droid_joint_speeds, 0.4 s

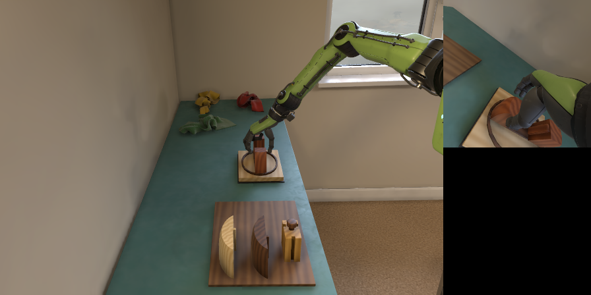R joints -54 101 79 4 108, 420 -606 898, 1 -1 -100, 99 -16 1, 57, tips 15 10 125, 24 82 125, 7 83 125, -10 40 66. Torso joints 756. Base. Camera 696 648 1547, -9 -89 -44, -99 12 -4

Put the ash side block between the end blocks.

[0.00, 0.00, 0.00, 0.01, 0.00, 0.40, 0.000, 0.000, 0.000, 0.000, 0.000, 0.000, 0.000, 0.000, 0.000, 0.000, 0.000, 0.000, 0.100, 0.000, 0.000, 0.000]
